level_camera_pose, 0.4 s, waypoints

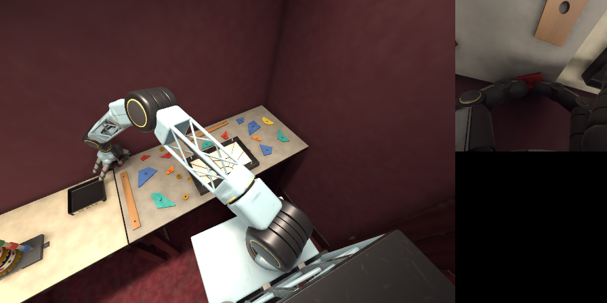R -639 843 576, -17 98 14, -68 -1 -73, 7, tips 0 -17 157, 30 121 161, 0 13 159, -30 121 161. Base. Head -24 52. Camera 1705, 0 79 62, 100 0 0
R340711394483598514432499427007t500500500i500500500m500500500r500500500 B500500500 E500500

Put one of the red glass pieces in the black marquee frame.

R341710394484598515431499428000t500506497i500506495m500490495r500506495
